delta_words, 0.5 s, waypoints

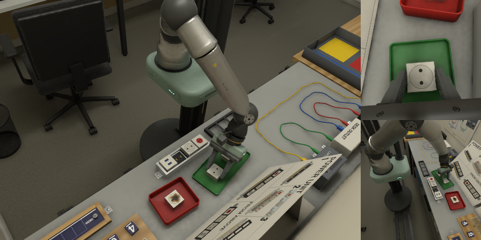R 174 860 528, -31 87 -38, -77 1 63, 46. Camera 1690, 5 75 65, 100 -6 0

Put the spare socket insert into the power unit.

R left 2 up 22 close 15
